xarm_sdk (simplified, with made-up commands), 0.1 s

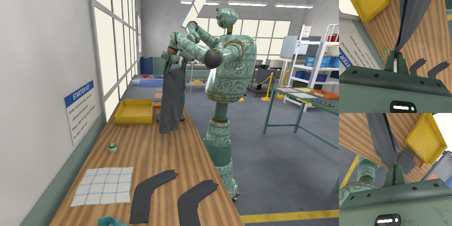R 341 93 1348, 30 -16 -94, 81 -48 34, 4. L 447 274 1344, 29 -17 -94, -81 48 -33, 9. Base. Camera 347 1466 1518, 6 -93 -36, -100 -7 2
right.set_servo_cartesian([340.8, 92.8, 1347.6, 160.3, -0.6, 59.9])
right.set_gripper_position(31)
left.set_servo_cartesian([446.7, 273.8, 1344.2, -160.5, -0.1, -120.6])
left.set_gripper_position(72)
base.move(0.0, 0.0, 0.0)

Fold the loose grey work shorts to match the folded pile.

right.set_servo_cartesian([339.3, 92.8, 1348.8, 160.2, -0.6, 59.9])
right.set_gripper_position(8)
left.set_servo_cartesian([445.4, 273.9, 1345.1, -160.4, -0.1, -120.6])
left.set_gripper_position(40)
base.move(17.0, 45.3, 3.8)
